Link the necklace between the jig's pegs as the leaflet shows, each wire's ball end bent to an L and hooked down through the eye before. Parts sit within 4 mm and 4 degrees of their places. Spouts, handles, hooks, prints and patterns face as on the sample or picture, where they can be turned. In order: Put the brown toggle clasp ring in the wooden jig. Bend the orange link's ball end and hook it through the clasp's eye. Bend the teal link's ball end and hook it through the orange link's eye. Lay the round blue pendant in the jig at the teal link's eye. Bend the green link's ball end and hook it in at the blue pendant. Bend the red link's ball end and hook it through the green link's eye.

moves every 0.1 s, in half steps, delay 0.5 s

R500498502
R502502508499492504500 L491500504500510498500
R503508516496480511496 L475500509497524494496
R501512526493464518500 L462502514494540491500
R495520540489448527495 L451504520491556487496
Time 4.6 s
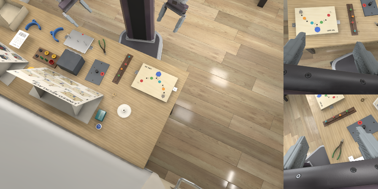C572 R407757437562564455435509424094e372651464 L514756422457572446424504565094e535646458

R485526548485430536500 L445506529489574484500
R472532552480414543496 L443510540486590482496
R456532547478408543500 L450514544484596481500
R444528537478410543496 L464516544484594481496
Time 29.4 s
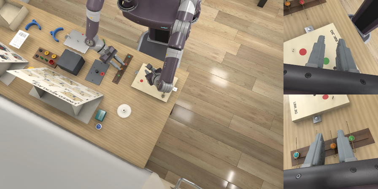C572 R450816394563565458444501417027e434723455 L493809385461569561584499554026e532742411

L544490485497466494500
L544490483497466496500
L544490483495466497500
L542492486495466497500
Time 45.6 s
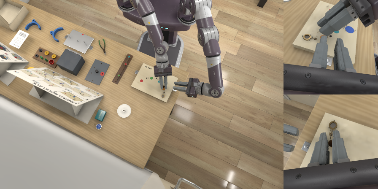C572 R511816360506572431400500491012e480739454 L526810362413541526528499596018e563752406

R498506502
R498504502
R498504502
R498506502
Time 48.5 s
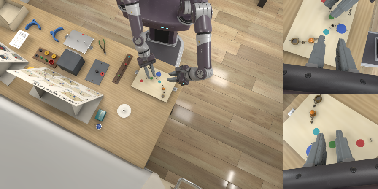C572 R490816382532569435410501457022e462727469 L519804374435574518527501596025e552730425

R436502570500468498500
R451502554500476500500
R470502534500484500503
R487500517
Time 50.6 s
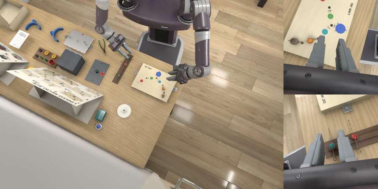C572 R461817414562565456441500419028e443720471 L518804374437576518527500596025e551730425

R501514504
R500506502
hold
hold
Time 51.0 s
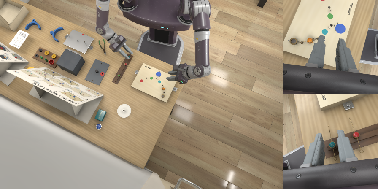C572 R461821414561566456441500419028e442722468 L518804374437576517527501596025e551732426

R500498502500502500471
hold
R500498502500500500500
hold
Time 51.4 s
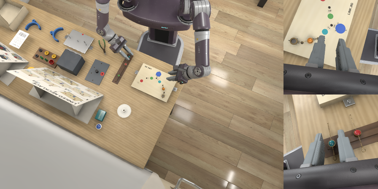C572 R461823414561566456441500419028e441723467 L518804374437576518527501596025e551731426

hold
hold
R500486502
R504470499
R523460483501496504500
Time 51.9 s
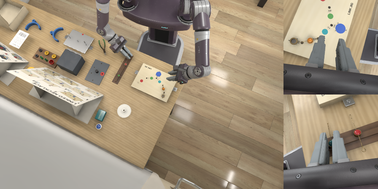C572 R461823414561566455441500419012e442723467 L518804374437576518527501596025e551731426

R548456466503490506500
R566460450503488507500
R574464441502488508500
R578466438502486508500
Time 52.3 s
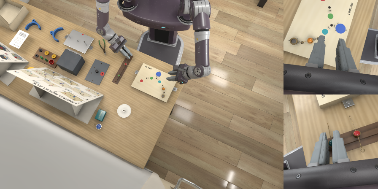C572 R461820414561566455441500419012e443721469 L518804374437576518527500596025e551731426

R580468440504486509500
R581468437504486509500
R581466437502486510500
R580466438502486508500
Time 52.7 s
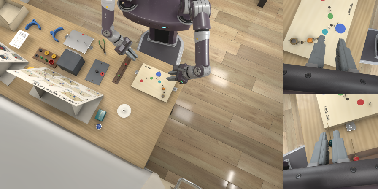C572 R474811403560571462448499415012e450716466 L518804374437576517527501596025e551731426

R576468440502486508500 L500498502
R560476454501490506500
R543482467501494504500
R521488484
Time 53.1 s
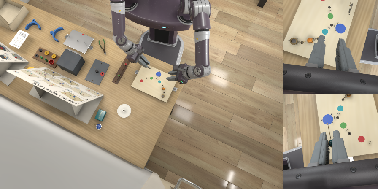C572 R492805389557577472458498409012e458714457 L518804374437576517527501596025e551731426

R507494495
hold
R500498502500498500500
hold
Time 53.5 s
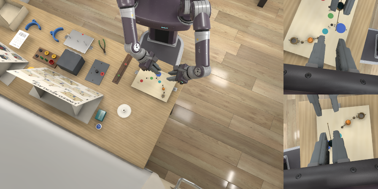C572 R505800378555581478465498406012e465716449 L518804374437576517527501596025e551731426

hold
hold
hold
R496498503
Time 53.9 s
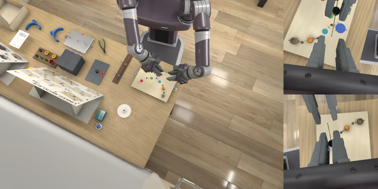C572 R507799377555581478466498406012e465717448 L518804374437576518527501596025e551731426

hold
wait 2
L491498506497500496496
L483498507497500494491
R499498504 L481496508497500494500
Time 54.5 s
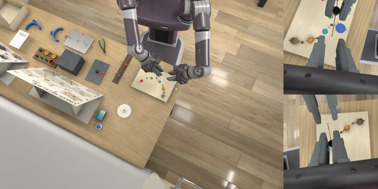C572 R506799377555581479466498406012e465717448 L518804374437576518527501596025e551731426

L483496505497500494500
L489496504497500496500
L493498503500500498500
L496498503500500498500
hold
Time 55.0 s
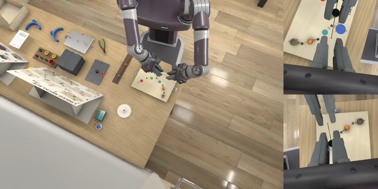C572 R506799377555581479466498406012e465717448 L516804375439578516527501596016e550730428

hold
L498498502500500500484
hold
hold
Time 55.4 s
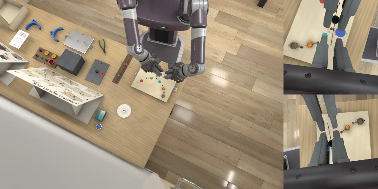C572 R506799377555581479466498406012e465717448 L514804375441579516527502596016e548729429

hold
L500498502500500502500
R498500502497500493500 L498498502502500508500
R496502503495500483500 L498500502503500518500
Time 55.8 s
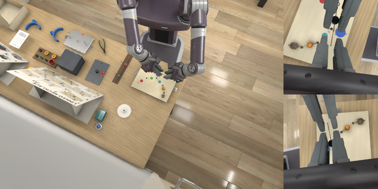C572 R506799377555581479466498406012e465717448 L514804375441580515527502596002e548729429

R496504503495500474500 L496500503507500525500
R496506503492500471500 L496500503508500529500
R496506503492500469500 L496500503508500533500
R496504503492500469500 L496500503508500533500
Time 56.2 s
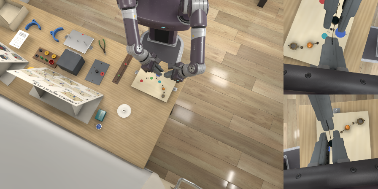C572 R506799377557579478466498406012e465717448 L514804375439578516527502596000e549730428

R496506503492500469500 L496500503508500533500
R497506505492500469500 L496500503508500533500
R497506505492500469500 L494500503508500533500
R498506502492500467500 L496498503508500533500
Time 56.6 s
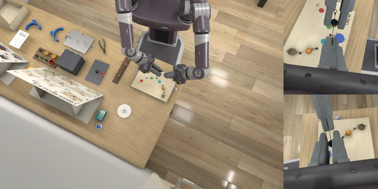C572 R506800377574562474466500406012e461722447 L513804375424561521527502596001e553735423

R498506502492500467500 L496498503508500533500
R498504502492500469500 L496498503508500531500
R499504504493500473500 L496498503507500527500
R499504504494500479500 L497498505506500521500
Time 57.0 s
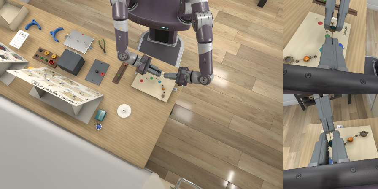C572 R506802377586541470466502406012e457729444 L512805375411539524527502596000e556744417

L499498504503500514500
R498500502499500496500 L500498502501500506517
L500496502
hold
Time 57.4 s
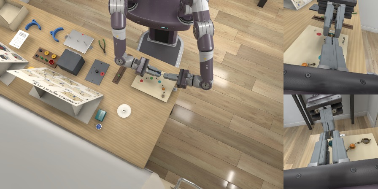C572 R506803377593517467466503406012e454739439 L511805376405516526527502596001e558752413

hold
hold
hold
hold
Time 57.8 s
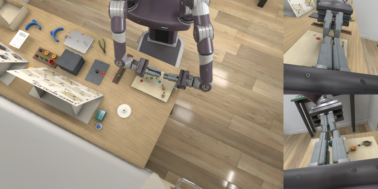C572 R506803377594512467467503406012e454741438 L511805376404509526527502596018e559755411

hold
L496498503
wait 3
L512498498499502496500
L526498495498502492500
R500502502503506506500 L536504495497500484500
R502506500506512511500 L540510494493500475500
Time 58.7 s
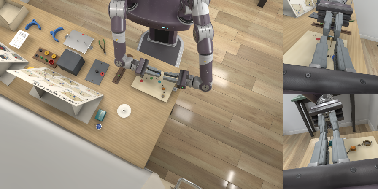C572 R506803377594512467467503406012e454741438 L511805376404509527527502596018e558755412

R501508496511518516500 L536512497492500469500
R501510494514524520500 L529516501492500469500
R501512494514526522500 L521514502495500476500
R499512494514526522500 L513508502497500482500
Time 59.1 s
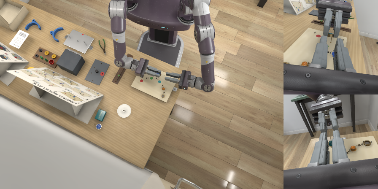C572 R506804377593514466465504406012e454741439 L516806374405516527527501596018e561754412

R499512494514524522500 L506504501
R499512494515524524500 L502500502499500494500
R499512494513526524500 L500500502
R499512496512526522500
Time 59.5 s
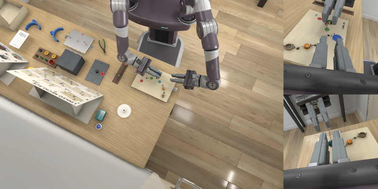C572 R506806375583530453449507414012e458734444 L523809374410537525527500596018e562749414

R498512498514526522500
R497512496514524522500
R497516496511520516500
R498522498506514511500
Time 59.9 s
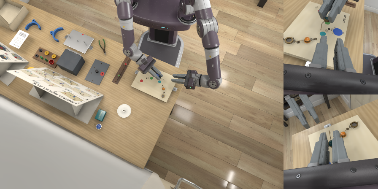C572 R506810373567548443433506426012e463727449 L524810374413542525527500596018e562747415

R498516502503508507500
R498506502
R498500502
hold
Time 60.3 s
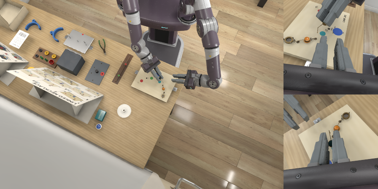C572 R506813372548563439420502440012e468725452 L524810374413542525527500596018e562748415

hold
R500502500498500498500
R500508500495502497500
R500508500
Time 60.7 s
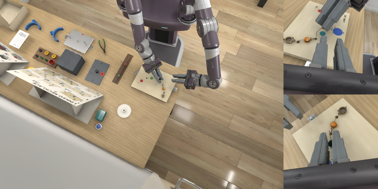C572 R506816372543566438418501443012e469726453 L524810374413542525527500596018e562748415

R500504502
R498504502
R498506502
R498506502
R500506502
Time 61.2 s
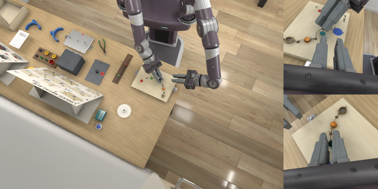C572 R506817372544564437418501443012e469728453 L524810374413542525527500596018e562748415

R500506502
R498508502
R498508502
R498506502
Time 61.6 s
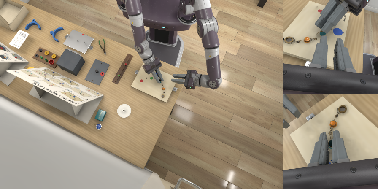C572 R506819371544564437417501443012e470729452 L524810374413542525527500596018e562748415

hold
R498500502
hold
hold
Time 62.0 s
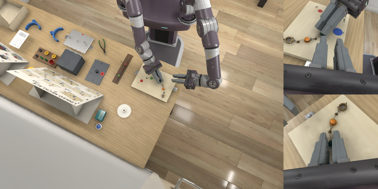C572 R507821371544564437418500443012e470731452 L524810374413542525527500596018e562748415

R498500502500498500510
R498500502500498500507
hold
hold
R500496500
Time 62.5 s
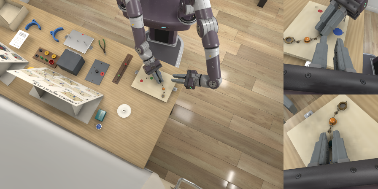C572 R507821371544564436418500443012e470731452 L524810374413542525527500596018e562748415

R500488500
R498476502
R499464504
R498460502
R500464502
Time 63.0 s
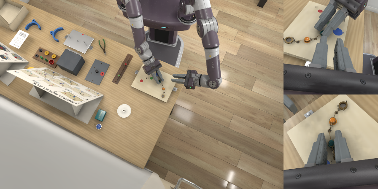C572 R506821372544564437418500443019e470731451 L524810374413542525527500596018e562748415

R500476500
R498490502
R498496502
hold
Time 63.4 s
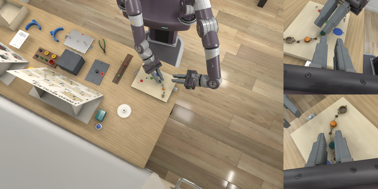C572 R506816372544564437418500443019e469726453 L524810374413542525527500596018e562748415

hold
R498496502 L498494502
R498486502e502486498 L498484502e500492502
R498472502e502472498 L498472502e500478500
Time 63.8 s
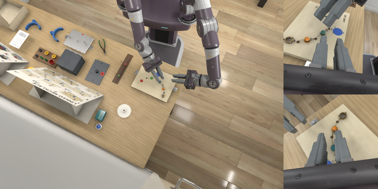C572 R507812371544564437418500443019e469724454 L524810374413542525527500596018e562748415

R498460502e500462500 L498460502e500464500
R500448502e500456502 L498450502e500456500
R498446502e500452502 L498446502e500454500
R498450502e500454500 L498450502e500456500
